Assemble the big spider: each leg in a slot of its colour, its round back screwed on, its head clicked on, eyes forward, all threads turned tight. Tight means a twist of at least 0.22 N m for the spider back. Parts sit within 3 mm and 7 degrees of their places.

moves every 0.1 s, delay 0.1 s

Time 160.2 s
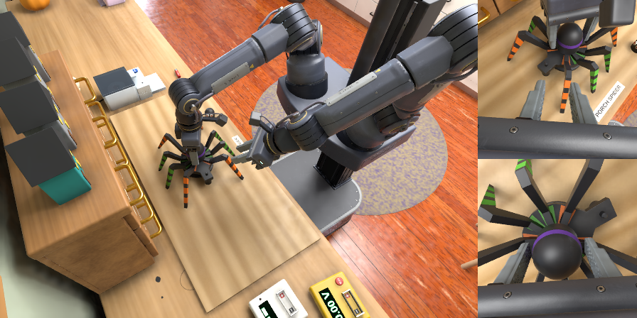C555 R470686387500600499504499400065e537604428 L501665370434571523533500594030e603576374

R500501502500500500460
R500501502500500500490
R500501502500500500490
R500503502500508500490
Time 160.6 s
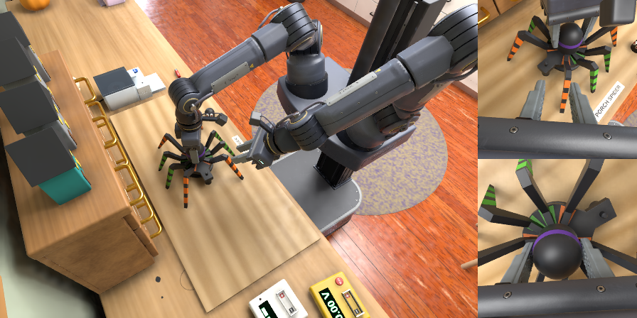C555 R470686387500600500503500400058e537604428 L501665370434571523533500594030e603576374

R500507502500521500500
R500508502500536500500
R500509502500549500500
R500509503500557500500
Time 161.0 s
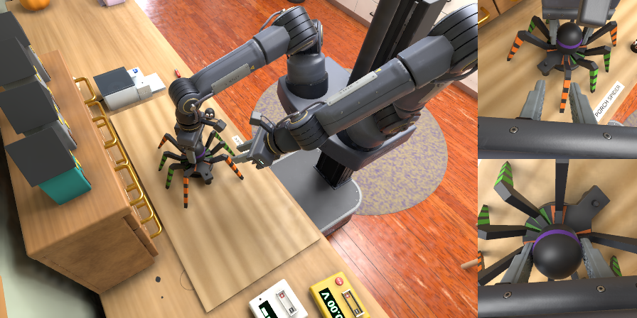C555 R470686387500600499460499409058e538606425 L501665370434571523533500594030e603576374

R500509503500560500500
R501509503500560500500e503525484
R501509503500559500500
R501509503500559500500
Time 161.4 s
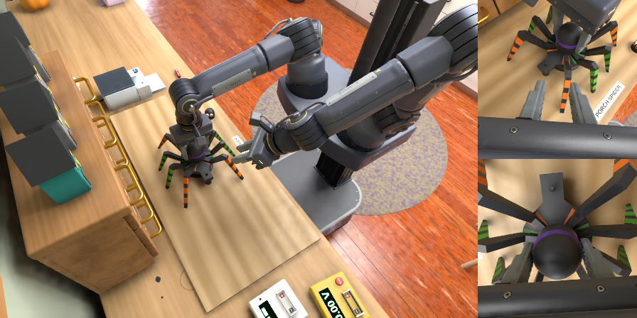C555 R470686387500600500405499470058e541611421 L501665370434571523533500594030e603576374

R501509503500559500500
R501509503500559500500
R502509503500559500500
R502509503500558500500
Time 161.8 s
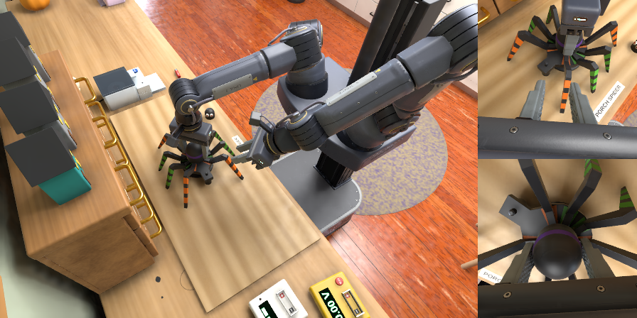C555 R470686387499600500414500551058e543615419 L501665370434571523533500594030e603576374

R502509503500560500500
R502509503500558500500
R503509503499558500500e498522490
R503509503499559499500e498522491
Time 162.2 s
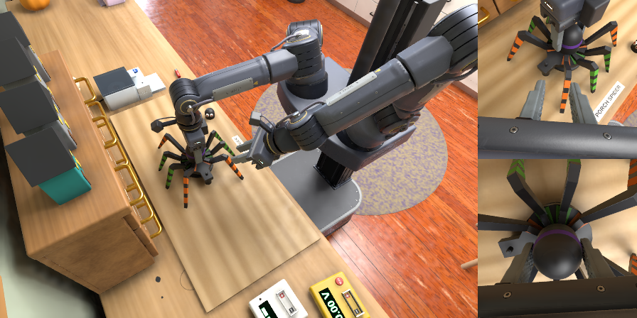C555 R470686387499600500491500600058e545619416 L501665370434571523533500594030e603576374

R503509502499559499500
R503509502499559499500
R503509502499560499500
R503509502499559500500
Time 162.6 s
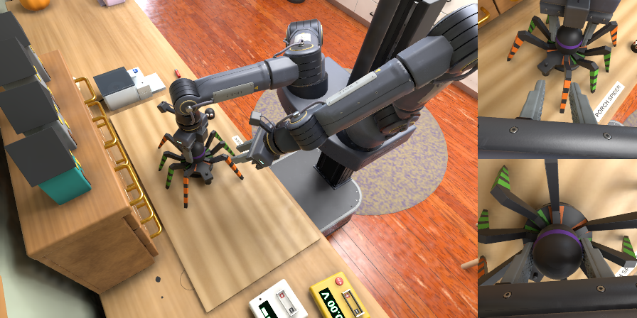C555 R470686387499600501561500579058e545623415 L501665370434571523533500594030e603576374

R503509501499559500500
R502509501499559500500
R502509501499558500500
R502509501499558501500e497519494
